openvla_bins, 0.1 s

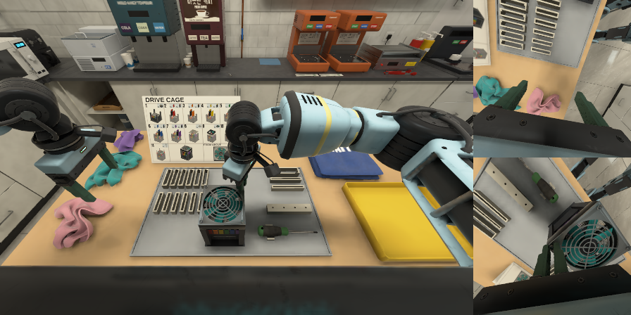R 14 77 479, 0 69 72, -51 62 -60, 8. L -347 57 421, -1 70 72, -1 72 -70, 93. Base. Head 0 46. Camera 587, 0 -69 -72

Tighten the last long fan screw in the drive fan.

128 128 128 128 158 160 0 128 128 128 128 128 128 216 128 128 128 128 128
